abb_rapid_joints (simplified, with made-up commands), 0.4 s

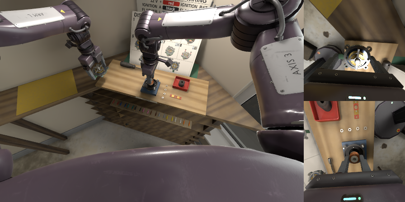R joints 105 9 -117 75 -70 20 90, 549 -37 97, 1 0 -100, -91 40 -1, 33. L joints 107 22 -130 60 -68 30 14, 625 248 107, 0 0 -100, 91 -41 0, 98. Torso joints 755. Base. Camera 125 -4 590, 50 -5 -86, -9 -100 0
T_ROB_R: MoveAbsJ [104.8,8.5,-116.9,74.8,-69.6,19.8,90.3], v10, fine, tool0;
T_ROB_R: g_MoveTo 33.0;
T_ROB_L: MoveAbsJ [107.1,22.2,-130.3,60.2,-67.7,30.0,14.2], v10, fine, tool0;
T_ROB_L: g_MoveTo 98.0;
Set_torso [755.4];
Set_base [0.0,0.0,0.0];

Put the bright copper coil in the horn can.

T_ROB_R: MoveAbsJ [104.1,8.6,-117.0,74.7,-69.2,19.3,90.3], v20, fine, tool0;
T_ROB_R: g_MoveTo 0.0;
T_ROB_L: MoveAbsJ [107.2,22.3,-130.3,60.4,-67.7,29.9,14.3], v10, fine, tool0;
T_ROB_L: g_MoveTo 93.2;
